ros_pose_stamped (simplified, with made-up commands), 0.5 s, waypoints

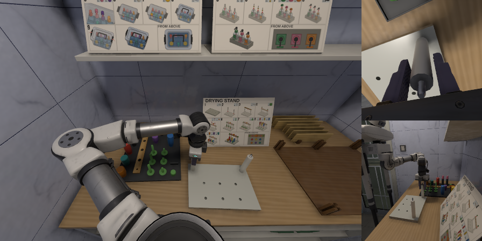R 583 -67 117, 0 0 -100, 99 -16 0, 33. Base. Camera 255 -1 631, 76 -1 -65, -1 -100 0
pose: {position: {x: 0.5828, y: -0.0665, z: 0.1166}, orientation: {x: -0.761, y: -0.649, z: 0.001, w: 0.002}}
gripper: {position: 0.0330}
base: {forward: 0.0000, left: 0.0000, turn_left: 0.000}

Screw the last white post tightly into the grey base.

pose: {position: {x: 0.5828, y: -0.0665, z: 0.1166}, orientation: {x: -0.306, y: -0.952, z: 0.002, w: 0.002}}
base: {forward: -0.0001, left: 0.0001, turn_left: 0.000}
